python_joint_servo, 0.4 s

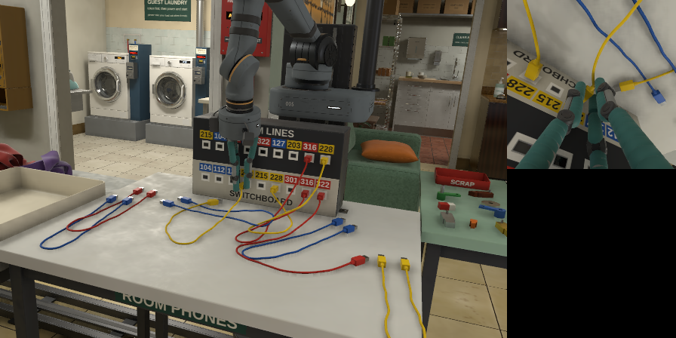R joints -16 39 42 130 -24 22 93, 416 -77 64, -20 -3 -98, 95 -24 -19, 18. Torso joints 853. Base. Camera 1434 292 396, -92 -30 -26, -32 94 5
arm.servo_j([-0.284, 0.688, 0.738, 2.264, -0.423, 0.379, 1.632])
arm.gripper.move(0.018)
torso.move(0.853)
base.move(0.000, 0.000, 0.000)

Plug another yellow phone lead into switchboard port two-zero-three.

arm.servo_j([-0.269, 0.683, 0.738, 2.275, -0.381, 0.378, 1.581])
arm.gripper.move(0.009)
